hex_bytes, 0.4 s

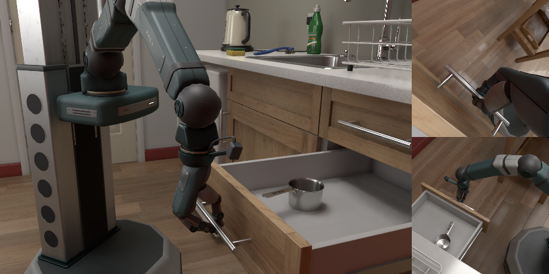R 18 354 624, 54 80 26, -75 60 -28, 0, tips 16 39 122, 22 48 125, 6 47 122. Camera 383, 0 27 96, 100 0 0

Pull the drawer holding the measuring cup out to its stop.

7D9B205AD81081A7F6FFF800800800800800800800800800
